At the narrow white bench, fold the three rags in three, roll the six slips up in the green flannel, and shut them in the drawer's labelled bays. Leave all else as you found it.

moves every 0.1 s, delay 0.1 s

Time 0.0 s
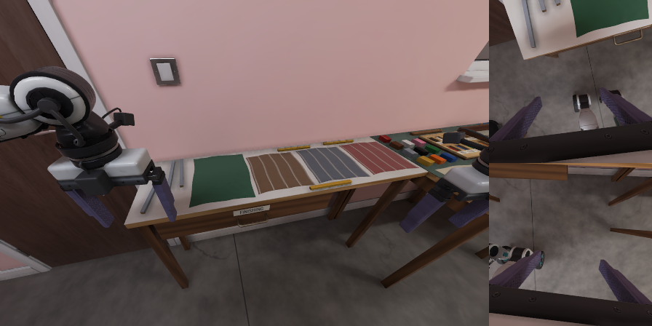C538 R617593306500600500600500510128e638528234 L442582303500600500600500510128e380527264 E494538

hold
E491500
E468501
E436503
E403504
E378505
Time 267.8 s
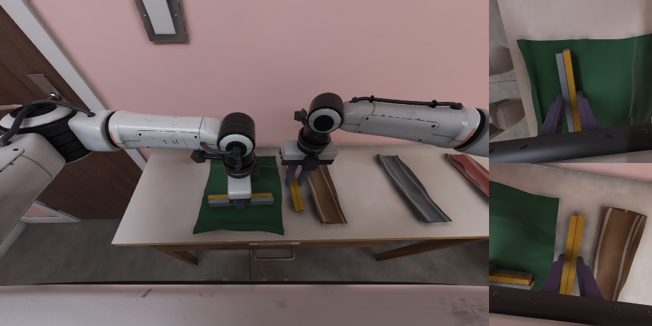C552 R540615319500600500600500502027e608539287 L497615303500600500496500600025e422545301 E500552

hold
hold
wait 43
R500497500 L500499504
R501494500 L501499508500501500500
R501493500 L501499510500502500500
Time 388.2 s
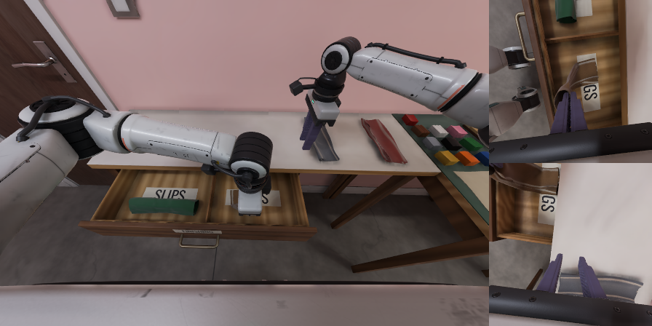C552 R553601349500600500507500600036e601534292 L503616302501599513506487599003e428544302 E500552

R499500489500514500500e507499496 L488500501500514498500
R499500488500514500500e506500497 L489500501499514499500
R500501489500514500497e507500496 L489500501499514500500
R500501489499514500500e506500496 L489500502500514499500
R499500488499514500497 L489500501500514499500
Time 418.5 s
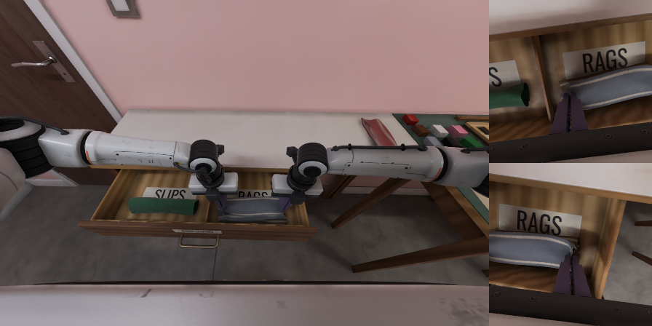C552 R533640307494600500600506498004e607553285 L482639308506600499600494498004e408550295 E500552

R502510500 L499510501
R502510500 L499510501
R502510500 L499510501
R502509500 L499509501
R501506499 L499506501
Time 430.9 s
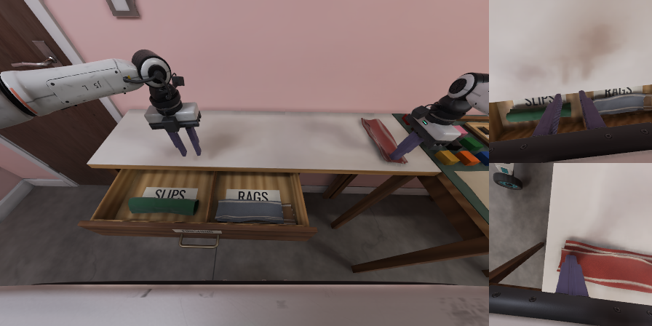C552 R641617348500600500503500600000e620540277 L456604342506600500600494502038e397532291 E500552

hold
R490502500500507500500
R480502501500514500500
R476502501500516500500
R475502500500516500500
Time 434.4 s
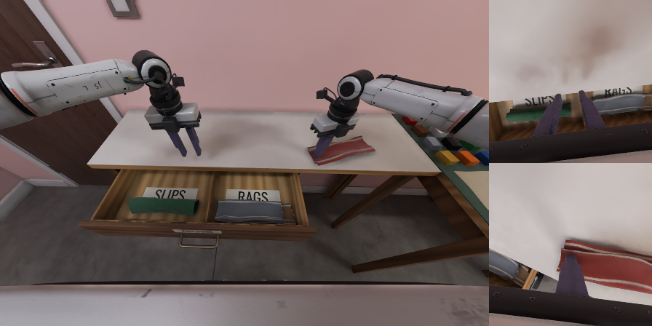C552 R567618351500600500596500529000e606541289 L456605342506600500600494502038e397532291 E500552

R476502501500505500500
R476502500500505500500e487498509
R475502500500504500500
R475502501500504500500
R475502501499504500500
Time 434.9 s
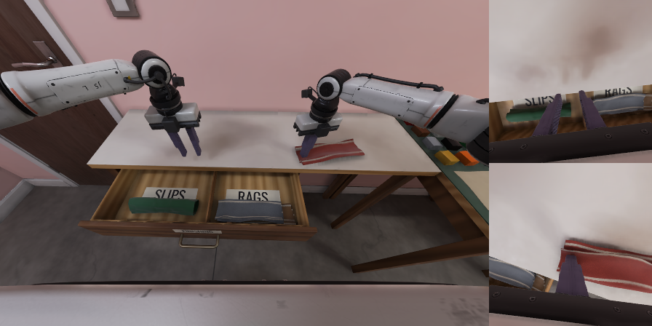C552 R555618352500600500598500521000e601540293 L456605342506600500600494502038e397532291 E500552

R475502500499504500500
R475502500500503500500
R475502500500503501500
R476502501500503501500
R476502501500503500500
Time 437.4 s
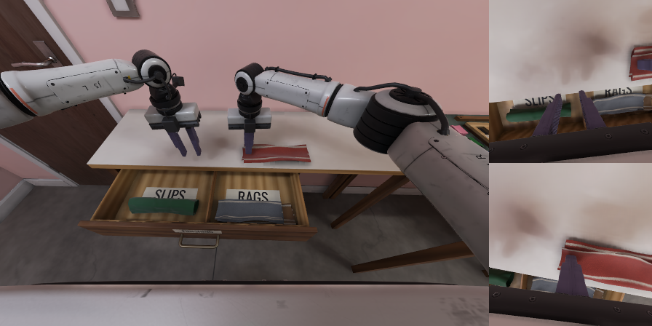C552 R505613353500600500600500504000e561540304 L456604342506600500600494502038e397532291 E500552

R508492500
R503497500
hold
hold
R506494500500501500535 L503500502500500500497
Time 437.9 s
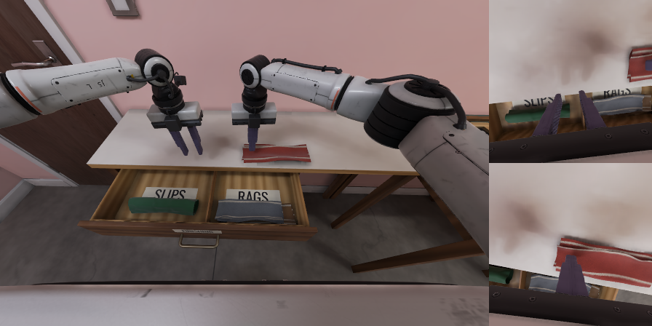C552 R507611354500600500600500504000e563538304 L457604343506600500600494502038e398532291 E500552

R514489500 L507500504
R526491501500500501500 L519501507
R537496501 L530502510
R542499501500500501500 L535502512e532498516
R541499501500500501500 L535502512
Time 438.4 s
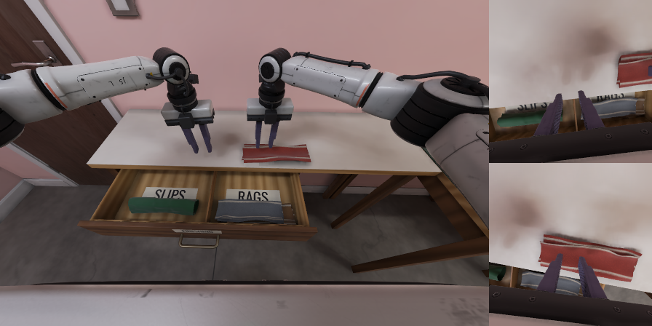C552 R520608354499600500600501503035e573537303 L467605346506600500600494502035e405533295 E500552

R541499501 L534502512
R542499501499500501500e530499490 L534503511
R542499501e528498489 L534502512
R539500501500501501500e527498488 L533502511
R530502500500501501500 L528504507
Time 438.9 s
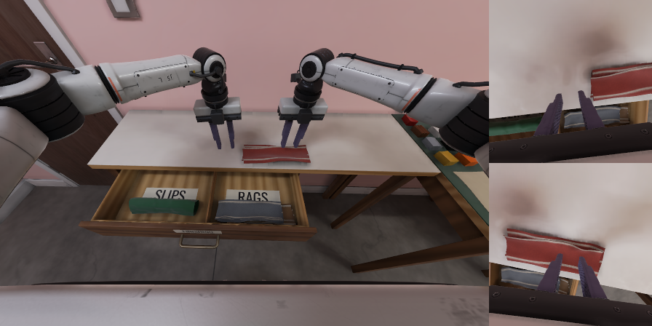C552 R543608354497600500600503503035e592538297 L486607353506600500600494502035e424534302 E500552

R520504500500500501500 L522506503
R514504500 L519505501
R514506501500500501500 L518506500
R515506501 L518506501
R515505500499500501500 L517506501
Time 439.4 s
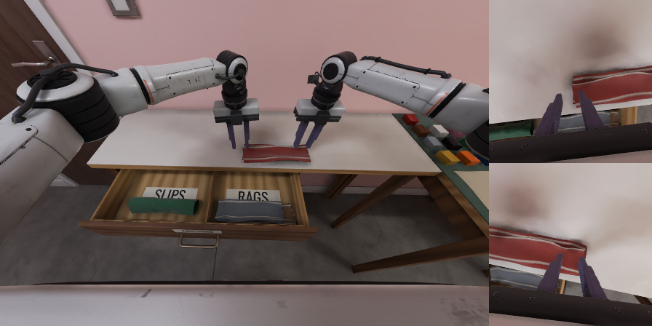C552 R555610355495600500600505502035e601538292 L499609354506600500600494502035e439536304 E500552

R508503500 L511503500
L503501500
hold
hold
R501505499500501500500 L501506499
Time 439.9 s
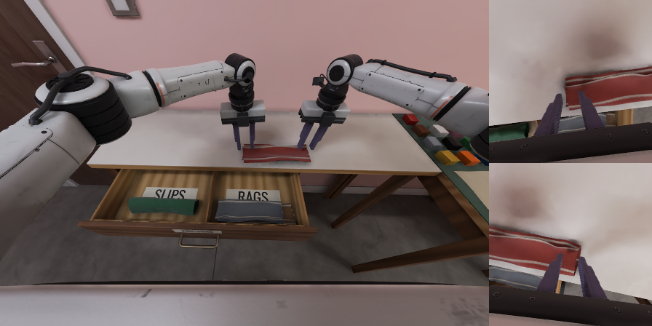C552 R557611355494600499600506503035e602539292 L502610354506600500600494502035e442536304 E500552

R502510497 L501511498500501500500
R502513496500502500500 L501513498500502500500
R502512496 L500511498500502500500
R502510498500501500500 L500509499
R501507500 L500507500
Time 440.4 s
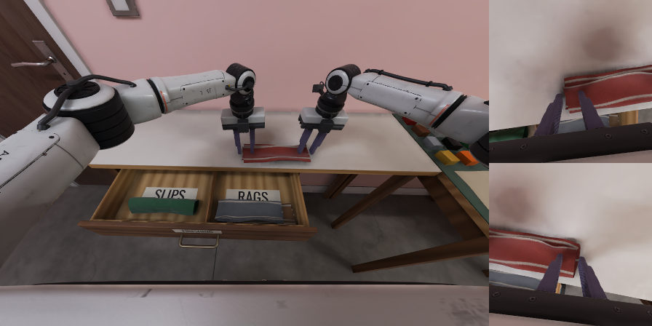C552 R558616353494600500600506500035e603542291 L502616353506600500600494500035e442539304 E500552

R500505500 L500505500
R500505500 L500504500
L500503500
hold
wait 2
R499502500500500500497 L502501501500500500497
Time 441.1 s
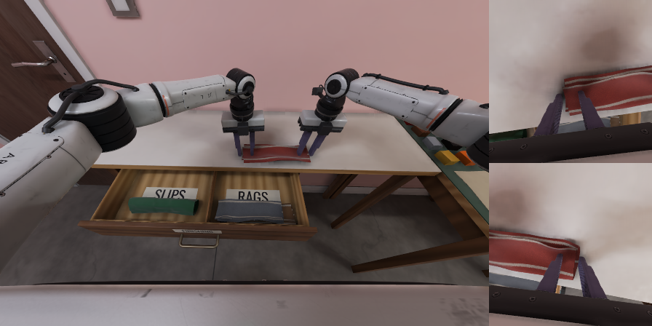C552 R558618353494600500600506500035e603542291 L502618353506600500600494500035e442540304 E500552

R497502500 L503501501
R496502500 L504501500500500500497
R496502499 L503501500500500500497
R497502499500500500497 L502501500500500500497
hold
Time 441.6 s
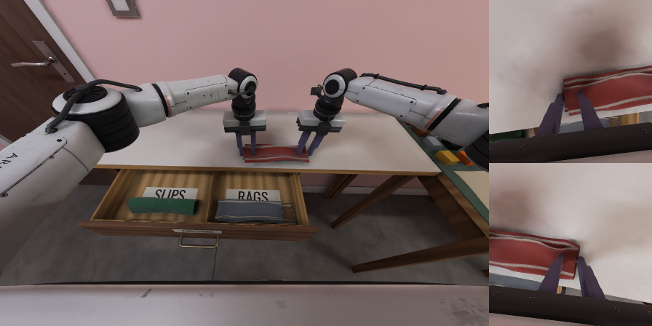C552 R557618353494600500600506500029e602542291 L503618353506600500600494500029e444540304 E500552

R499502500500500500497 L500501500500500500497
hold
R500502499499500500497 L499501500500500501497
hold
R500502500500500500497 L500501501500500500497
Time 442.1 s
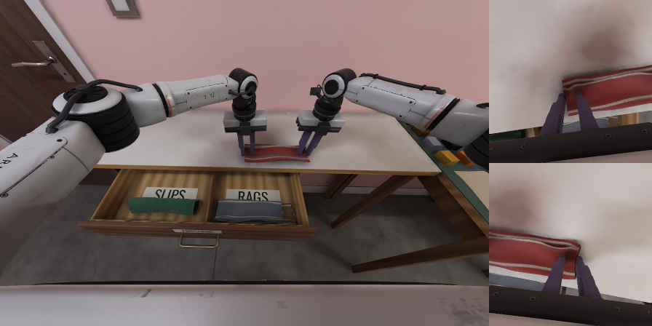C552 R557618353494600500600506500024e602542291 L504618353506600500600494500024e444540304 E500552

hold
R500502499500500500497 L500501500500500500497
hold
R499500500499499500497 L500499500500500500497
R499497500 L500496501500499500500
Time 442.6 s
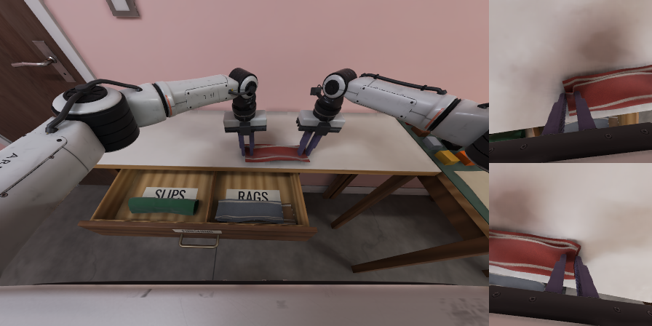C552 R557617353494600500600506500017e602542291 L504617353506600500600494500017e444540304 E500552

R499495500500499500497 L500494501500499500497
R500493499e501493501 L500493500500499500500
R499492499500499500497 L500492500500499500497
R498491500 L499491500
R498491500500500500497 L498491500500500500497
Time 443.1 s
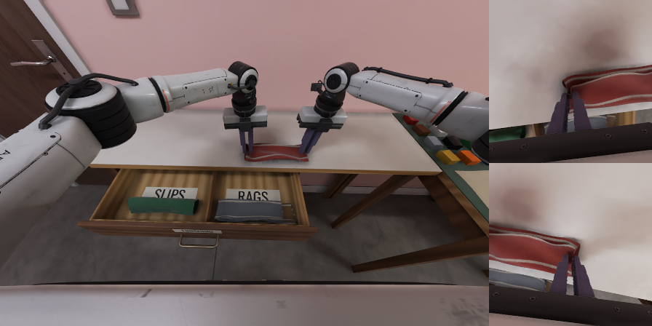C552 R556613353494600500600506502011e602539291 L503613353506600500600494502011e443538304 E500552

R497491500 L498491499
R497491499500500500497 L498491499500500500497
R496492498 L497492499
R496492498 L496493498
R496493499 L497493498
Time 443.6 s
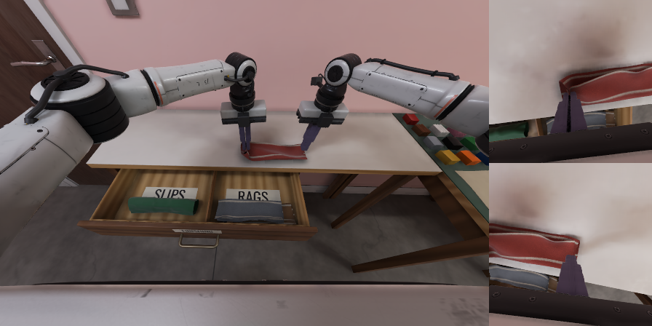C552 R554609352494600500600506502000e602537292 L502608353506600500600494502003e440535304 E500552

R497496499 L498495499
L499498500499500500506
L500500500
hold
hold
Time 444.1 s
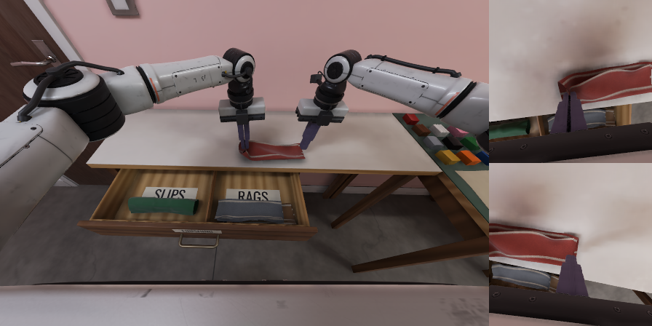C552 R553608352494600500600506502000e602537292 L501607352506600500600494502003e440535304 E500552

hold
hold
R500502501500500500535 L500501500
R500504502 L500502500
R499505502 L500502501
R499504502 L500501501
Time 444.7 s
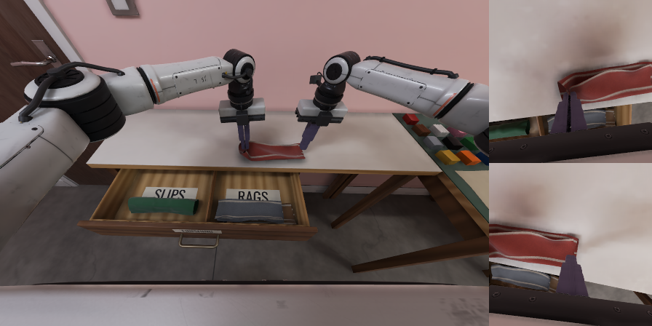C552 R553609353494600500600506502000e601538292 L501608353506600500600494502003e440535304 E500552

R500504502 L500501500
R500505502 L500502500
R499507502 L500503501
R499508502 L501503501
R499508501 L501503500
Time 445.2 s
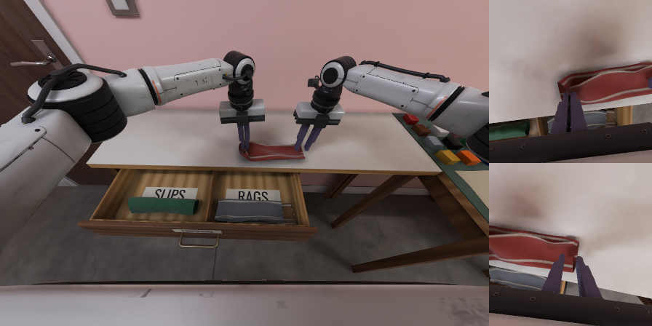C552 R553612354494600500600506502035e600539293 L501609353506600500600494502003e440535304 E500552

R500507501 L500503500
R500506500 L500503501
R500506500 L500503501
R500506500 L501503500
R500506500
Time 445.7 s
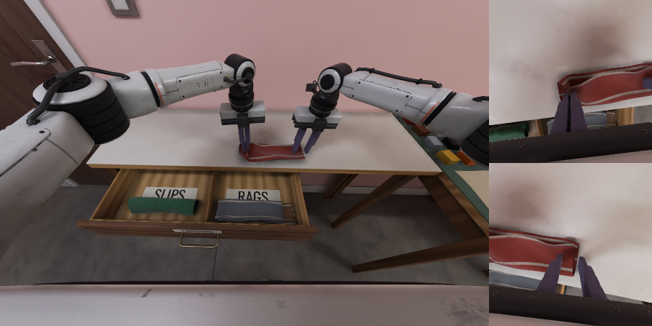C552 R553616354494600500600506502035e600541293 L502610353506600500600494502003e441536304 E500552

R500506500 L500502501
R500505500 L500502501
hold
R500502500
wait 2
R500502500500500500497
hold
R500502500500500500497
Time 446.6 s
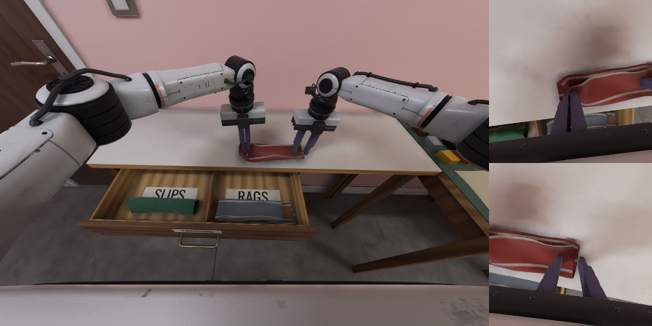C552 R553617354494600500600506502035e600542293 L502611353506600500600494502003e442537304 E500552

R500502500500500500497
R501502500500501500497
R501502500500501500497
R501502500500500500497
R501502499500500499497 L500501500
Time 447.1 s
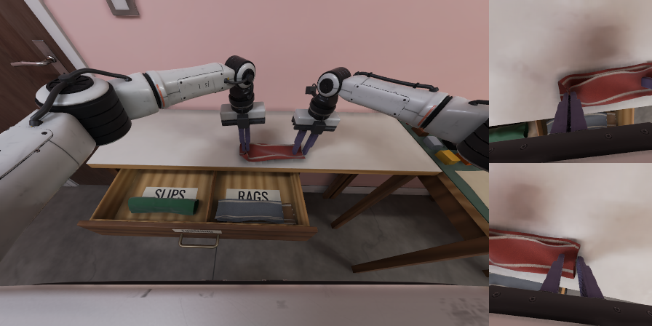C552 R553617354493600500600507501029e600542293 L502611353506600500600494502003e442537304 E500552

R500502499499500499497
R500502500499500500497
R500502500500500500497
R501502499500500500497
R500502499500500500497
